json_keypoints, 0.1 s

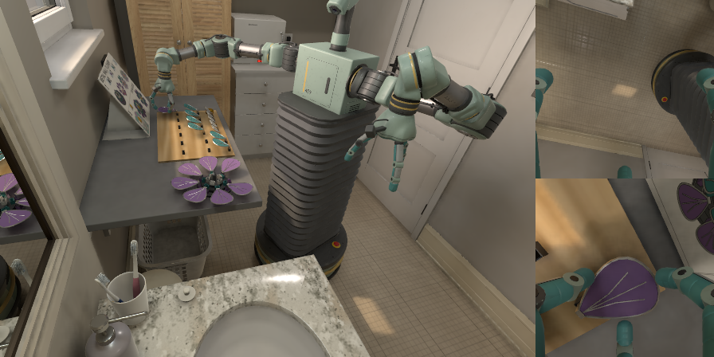R 498 -635 52, 10 -4 -99, 16 -99 6, 68, tips 0 -42 146, 36 21 147, -36 21 146. L 373 476 276, 0 0 -100, 40 -91 0, 142, tips 0 82 147, 71 -41 147, -71 -41 147. Base. Camera 1003 750 645, -55 -60 -58, -78 62 9
{"right": {"points": [486.4, -629.9, 171.5, 491.4, -592.0, 49.6, 505.3, -678.2, 54.7], "thumb": [0.0, -41.6, 146.4], "index": [36.2, 21.1, 146.5], "middle": [-36.2, 20.9, 146.3]}, "left": {"points": [372.6, 475.9, 396.1, 405.3, 401.8, 276.1, 339.9, 550.1, 276.1], "thumb": [0.0, 82.0, 146.6], "index": [71.1, -41.1, 146.5], "middle": [-71.1, -41.0, 146.5]}, "base": [0.0, 0.0, 0.000]}

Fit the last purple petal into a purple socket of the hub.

{"right": {"points": [486.4, -630.0, 170.1, 492.1, -592.2, 48.4, 505.8, -677.4, 53.3], "thumb": [0.0, -39.7, 146.4], "index": [34.8, 20.2, 146.5], "middle": [-34.8, 20.0, 146.3]}, "left": {"points": [372.6, 475.9, 396.1, 405.5, 401.7, 276.2, 340.0, 550.0, 276.0]}, "base": [-0.2, -0.2, 0.000]}
